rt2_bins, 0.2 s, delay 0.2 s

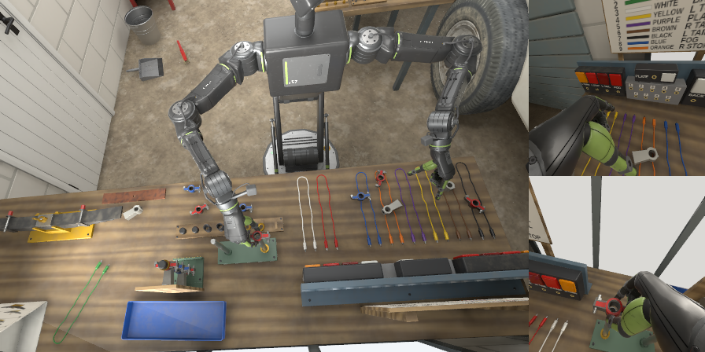R 671 -206 272, 5 43 -90, 99 -13 -1, 14, tips 15 27 124, 15 67 125, 7 45 63, -10 43 56, -22 41 51. L 513 376 206, 27 -37 -89, -81 -58 0, 72, tips 15 12 123, 15 -106 124, 6 -44 74, -10 -40 66, -21 -39 60. Base. Camera 866 -91 1167, -41 -8 -91, 3 99 -11

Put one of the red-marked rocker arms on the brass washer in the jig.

0 128 128 123 128 128 128 255 128 128 128 128 128 128 128 128 128 128 128 128 128 128 128 128 128 128 128 128 128 64 128 128 128 128 128 128 128 128 128 128 128 128 128 128 128 128 128 128
